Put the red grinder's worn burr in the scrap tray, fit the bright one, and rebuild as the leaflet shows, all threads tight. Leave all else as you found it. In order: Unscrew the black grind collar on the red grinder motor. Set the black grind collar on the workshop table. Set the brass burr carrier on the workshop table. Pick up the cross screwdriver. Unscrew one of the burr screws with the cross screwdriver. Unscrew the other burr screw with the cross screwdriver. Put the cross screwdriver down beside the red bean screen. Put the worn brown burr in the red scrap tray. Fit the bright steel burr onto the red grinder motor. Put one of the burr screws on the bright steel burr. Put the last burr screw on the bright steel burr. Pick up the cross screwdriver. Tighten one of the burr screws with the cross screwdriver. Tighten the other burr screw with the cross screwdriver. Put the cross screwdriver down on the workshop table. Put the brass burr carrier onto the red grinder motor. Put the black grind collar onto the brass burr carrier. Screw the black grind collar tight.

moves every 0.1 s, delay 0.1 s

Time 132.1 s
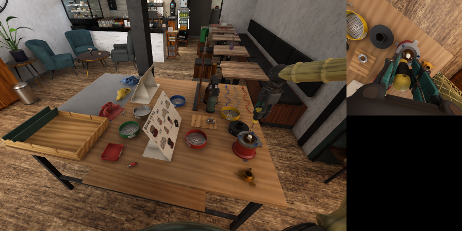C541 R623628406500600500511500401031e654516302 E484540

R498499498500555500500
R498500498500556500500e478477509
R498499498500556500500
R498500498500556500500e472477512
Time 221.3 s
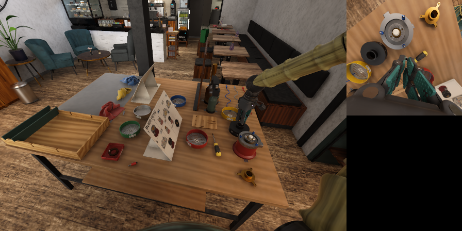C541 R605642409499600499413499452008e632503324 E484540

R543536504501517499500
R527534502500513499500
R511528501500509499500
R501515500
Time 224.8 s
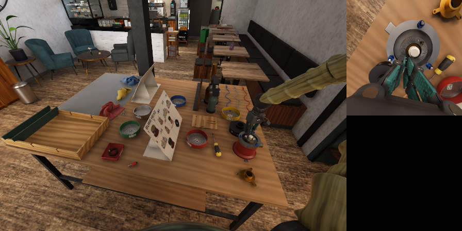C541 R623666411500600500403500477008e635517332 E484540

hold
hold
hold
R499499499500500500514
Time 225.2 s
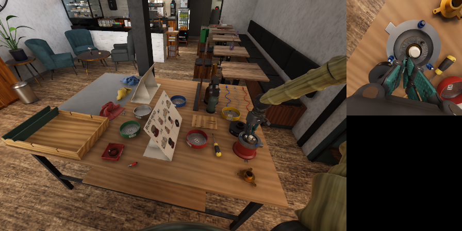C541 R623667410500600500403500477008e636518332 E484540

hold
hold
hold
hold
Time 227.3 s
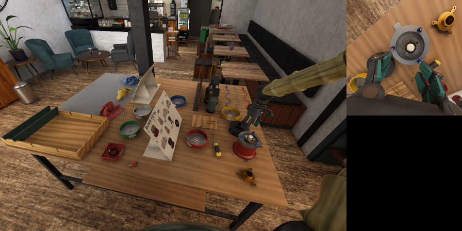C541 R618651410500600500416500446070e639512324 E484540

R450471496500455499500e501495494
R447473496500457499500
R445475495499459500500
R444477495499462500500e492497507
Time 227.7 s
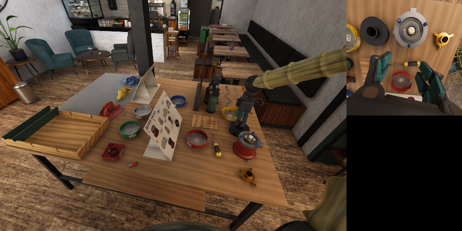C541 R598639408501600501469501405070e639509321 E484540

R443480495500464501500
R443481496500465501500
R443482496500467500500e482496514
R442483495499469500500e481497516
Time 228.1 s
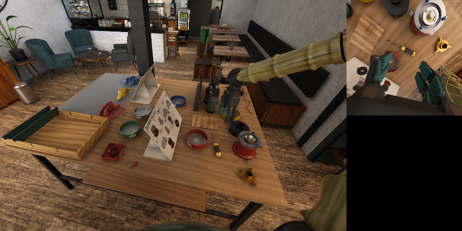C541 R576631406500600500519500402070e634507325 E484540

R441485495499470501500e478496518
R441486495500471501500e475496519
R441488495500472501500e473496519
R441489495500473501500e470497520
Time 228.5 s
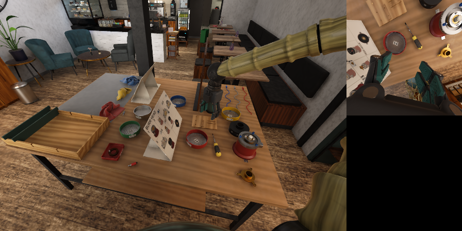C541 R552623404501600500562499421070e623504333 E484540

R441490495500474501500e468497520
R440491495500476501500e466499520
R440492496500477501500e464500521
R440494496500478501500e462501521
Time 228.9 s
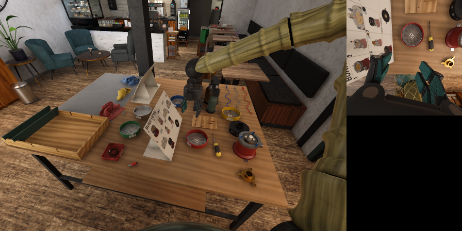C541 R526619402501600500588500452070e609503341 E484540

R440496495500478501500e460502520
R440498495500479501500e458503519
R439499495500481501500e456505519
R439500496500482500500e454507519
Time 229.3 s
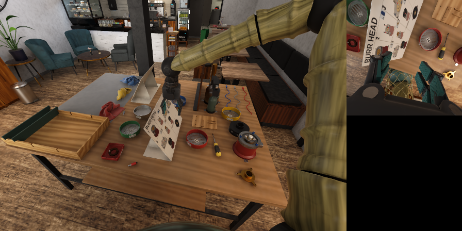C541 R497616400500600500599500489070e591503350 E484540

R440503495500483500500
R440505495500484501500
R441508495500485501500
R441510496500486501500e453516514
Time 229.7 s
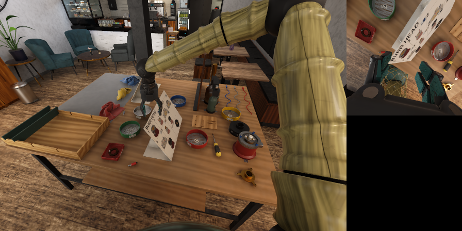C541 R471617397501600500599499515070e570505357 E484540

R442513496500487501500e453519513
R442516496500488501500e452520511
R443520496501489501500e450522510
R445524496501490501500
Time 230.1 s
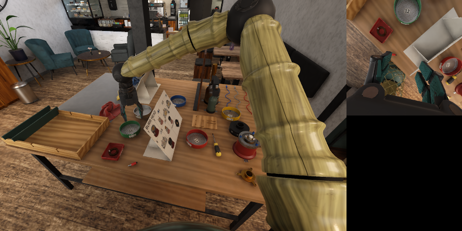C541 R446622395501600499593499536070e548513362 E484540

R447528496500492501500
R450532497500493501500
R453537497501494501500
R457541497501495501500e458536503
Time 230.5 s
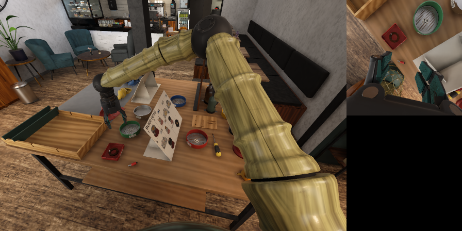C541 R423634393501600499588500548070e527524364 E484540

R463546498501496501500
R468551499501498501500
R474554499501499501500
R479556499501499501500e473542500
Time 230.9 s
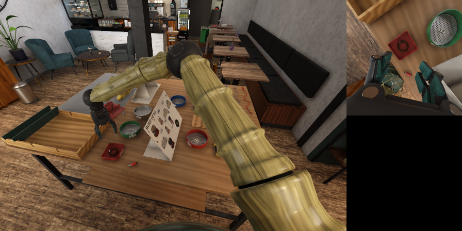C541 R406653392501600499584500554070e509540365 E484540

R486558500e479544501
R491558501
R495548501
R498534500
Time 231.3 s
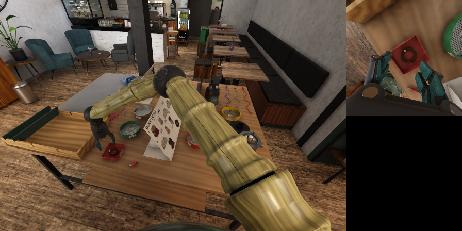C541 R399675391501600499583500555070e499559364 E484540

R501518501501500500500
hold
hold
hold
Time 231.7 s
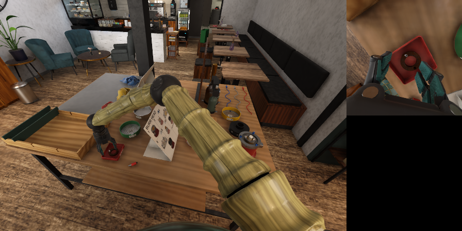C541 R398687391501600500583500556070e496565364 E484540

hold
hold
R501501500
R501501501
hold
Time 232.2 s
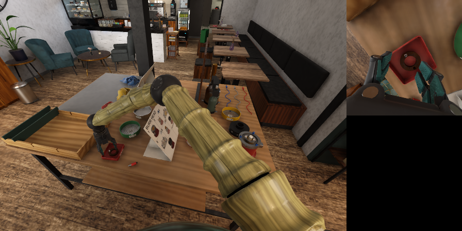C541 R398687391500600500583500555070e496565364 E484540

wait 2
R499501499500500500460
R499503498500500500460
R499505499500500500460
R500505500
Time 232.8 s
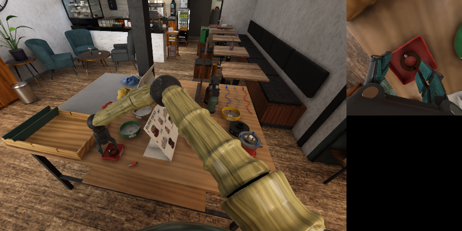C541 R398688391500600500583500555070e496566364 E484540

R500505500500500501460
R500507500500500501470
R500509500
R500509500
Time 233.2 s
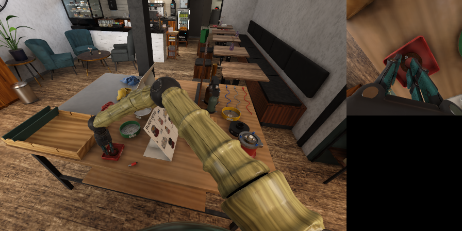C541 R398691391500600500583500555022e495568364 E484540

R500509500
R500508499
R500506499
R500504500
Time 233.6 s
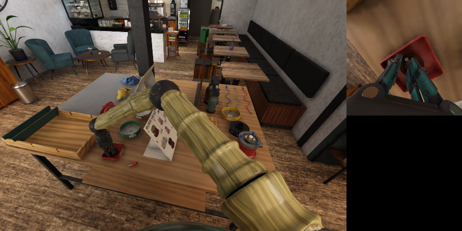C541 R398694391500600500583500555022e495570363 E484540

hold
hold
R500500500e502501501
R500498500e502502502
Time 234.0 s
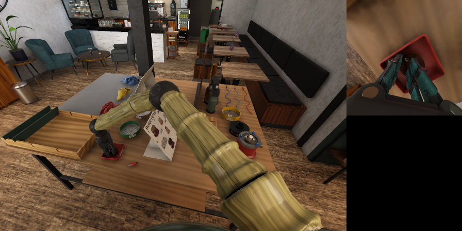C541 R398695391500600500583500555022e494571363 E484540

hold
hold
hold
R500499500500500500478
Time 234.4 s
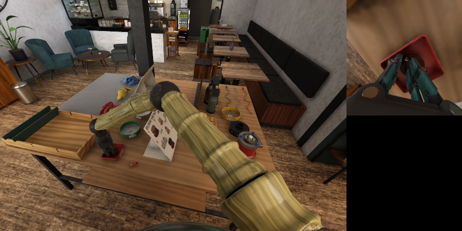C541 R398695391500600500583500555022e495572364 E484540

hold
hold
hold
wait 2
R500496500
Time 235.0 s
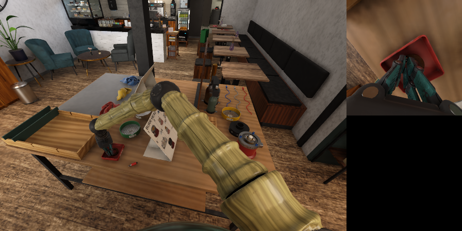C541 R398695391500600500583500555008e495571364 E484540

R500489500
R500479500
R501469499500501500500
R503456499500502499500
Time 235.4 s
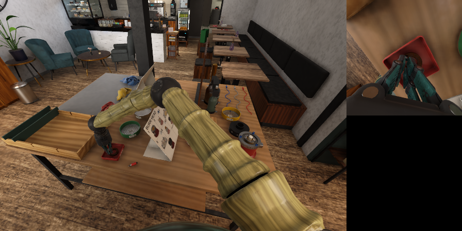C541 R398689391500600500583500555008e496568364 E484540

R505446499500503499500e514463501
R508441500500504500500
R514440500499504500500
R519441500499505500500
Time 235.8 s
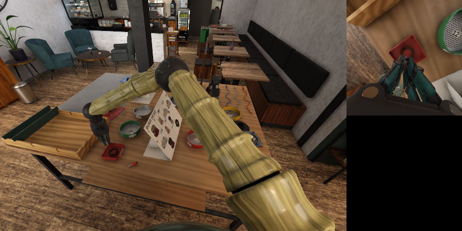C541 R401665391500600501586500551008e502551364 E484540

R525443500499506499500e531459500
R531446499499506499500
R537450500499506500500
R543455500499507500500
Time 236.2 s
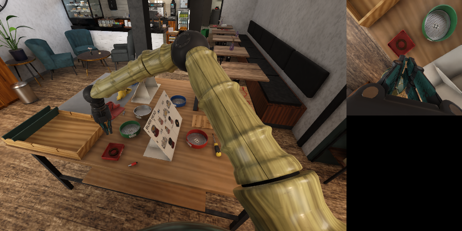C541 R413641391499600501590500544008e515532364 E484540

R547459499499508499500
R551465499499508499500e549469495
R554470499499509499500e552474494
R557475500499509499500e553476492
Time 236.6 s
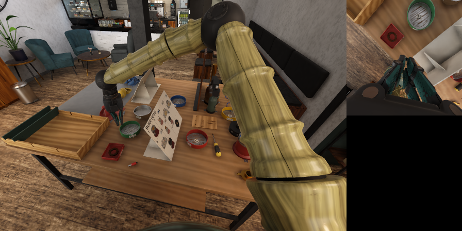C541 R431626391499600501594501534008e535515362 E484540

R559479500499508499500e553479491
R560483500499508499500e554482490
R561488499500509499500e554485488
R562492499500509499500
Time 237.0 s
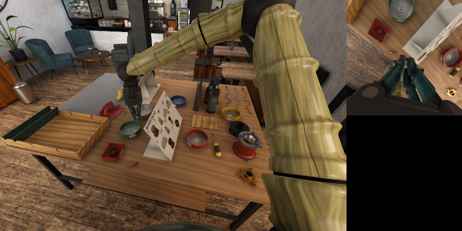C541 R459616391499600500598501521008e558506358 E484540

R563494500499509499500
R563497500499508499500
R562499500499508499500e554499483
R562502499500508499500e554502483
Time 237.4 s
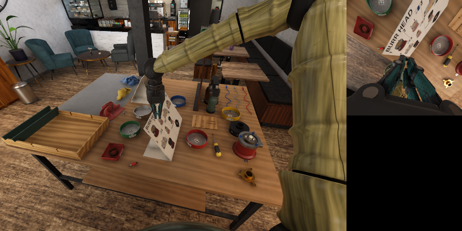C541 R485614391499600500600501508008e582501351 E484540

R563504500500509499500e553504481
R563506500500509499500
R562508499499509499500
R562509499499508499500
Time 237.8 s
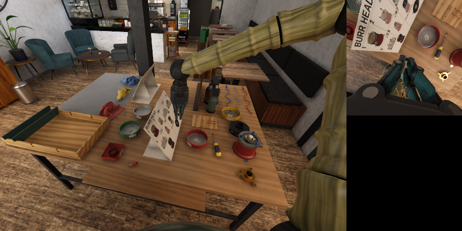C541 R512616391499600500600501495008e605503343 E484540

R562511499500508499500e549514477
R562512500500508499500e549518476
R562514500500508499500e546519475
R561516500500509499500e544520474
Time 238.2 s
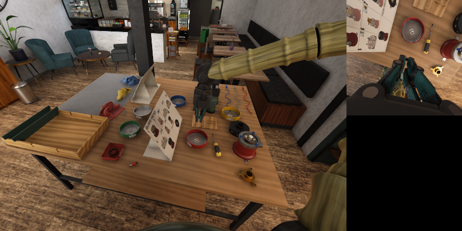C541 R535620391499600500599501485008e627509333 E484540

R560516499500509499500e543523473
R560518499500508499500e541525472
R560519499500508499500e538527471
R560521499500509499500e536530471
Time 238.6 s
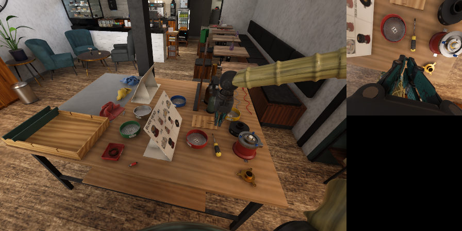C541 R565628391499600500596501471008e647519321 E484540

R559522499500509498500e535533471
R558523499500509498500e532535471
R558525499500509499500
R557528499500509499500
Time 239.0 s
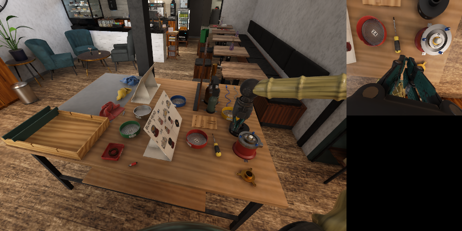C541 R590637390499600500591501459008e663534308 E484540

R555530499499509499500e514514480
R552534499499510499500e496479494
R546537500500511498500e482457508
R529534499501509498500e476461519
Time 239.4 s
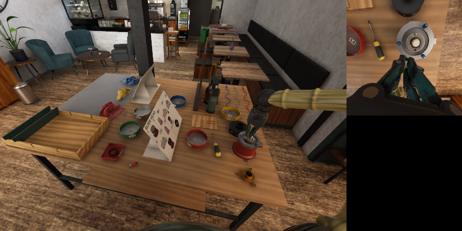C541 R612652390499600499584501446008e667539299 E484540

R512527499501506499500e478474522
R502514499e487488515
Re497499505
hold
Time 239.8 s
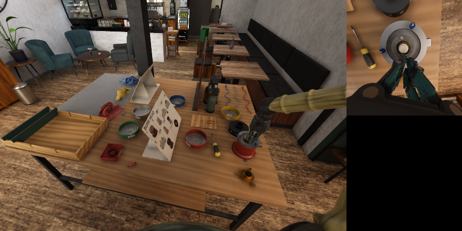C541 R616662389500600500580500440008e656526306 E484540

hold
hold
hold
R501502500
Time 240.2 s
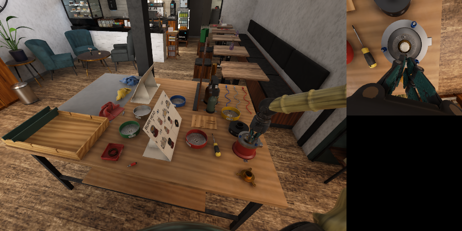C541 R617661390500600500580500440008e658526307 E484540

R502503500
hold
hold
hold
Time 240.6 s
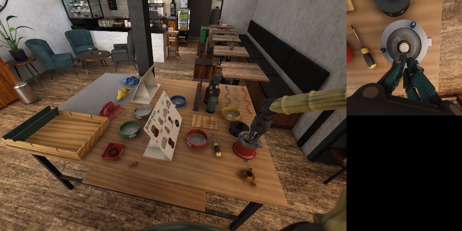C541 R619662390500600500580500440008e660527307 E484540

hold
R496502499
R496507500
R497509500
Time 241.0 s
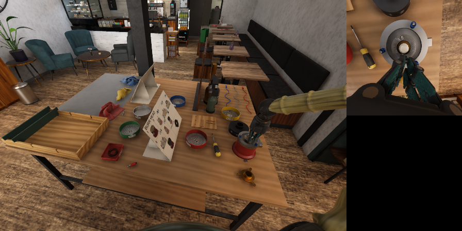C541 R617663390500600500580500440008e658527307 E484540

R498508500
R499506499e503509501
R500504499e503507500
Re502504500
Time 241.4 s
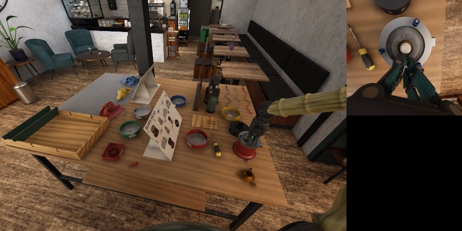C541 R618666390500600500580500440008e660529309 E484540

hold
hold
hold
hold
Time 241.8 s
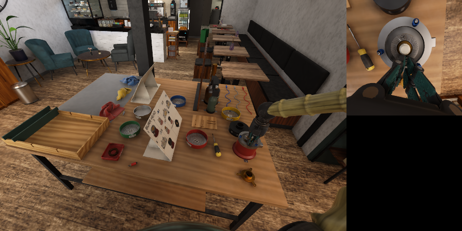C541 R618667390499600500580501440008e660530309 E484540

hold
R499498499
R498497499
R498497499
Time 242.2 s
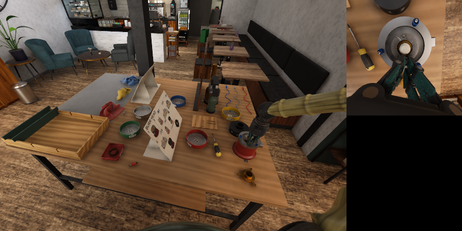C541 R618667390500600500580500440008e660530309 E484540

hold
hold
R500501500
R500502500
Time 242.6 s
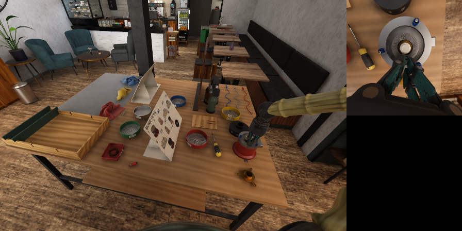C541 R618666390500600500580500440008e660530309 E484540

R499503500
R499502500
R500501499
hold
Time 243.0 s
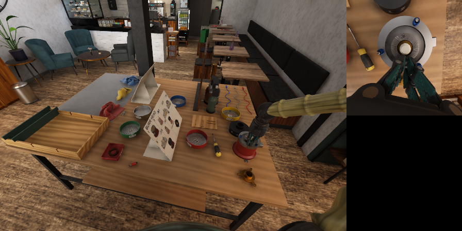C541 R618667390500600500580500440008e660530309 E484540

hold
R499499500500500500515
R499499500500500500513
hold
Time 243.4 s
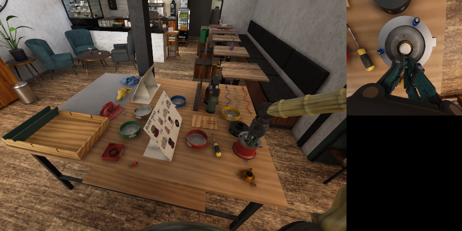C541 R618667390500600500580500440010e660530310 E484540

hold
hold
R500498499
R499497499
R499493500
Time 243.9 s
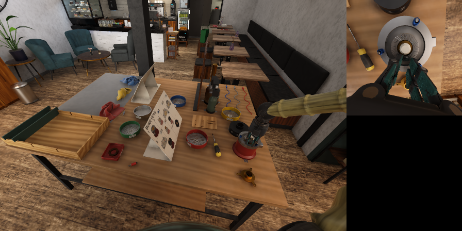C541 R618667390500600500580500440021e660530310 E484540

R499490500
R499489499
R499491499e494488500
R499495499
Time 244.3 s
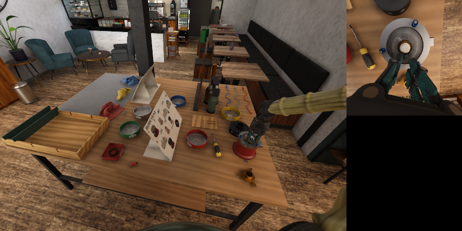C541 R618664390500600500580500440021e660528308 E484540

R499498500
hold
hold
hold
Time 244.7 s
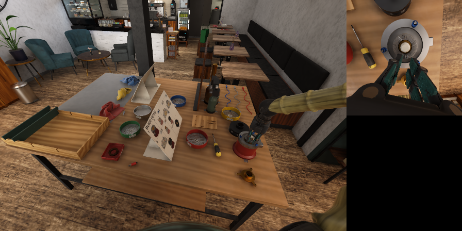C541 R618662390500600500580500440021e658525309 E484540

hold
hold
hold
R500500500
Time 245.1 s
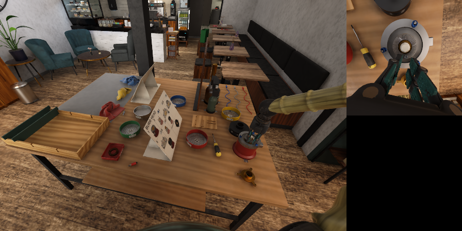C541 R618662390500600500580500440021e658525309 E484540

hold
hold
hold
R499489499e492486501
R498479500501499501500e486472499
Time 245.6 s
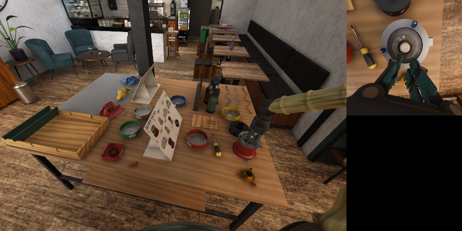C541 R618663390500600500580500440021e658525309 E484540

R494476501506497505500e491472489
R489479501512494510500e501480477
R484483502518492513500e507487472
R480487503520491513500e502486479
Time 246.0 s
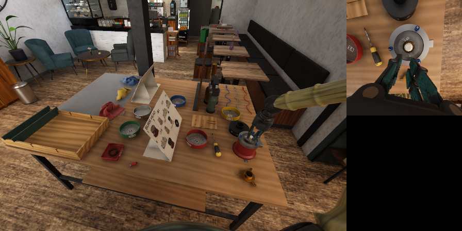C541 R616654391492599509582512445021e654514304 E484540

R475491505522490511500e494482490
R471493507523489508500e490484498
R470495506523491503500
R471497505521493500500
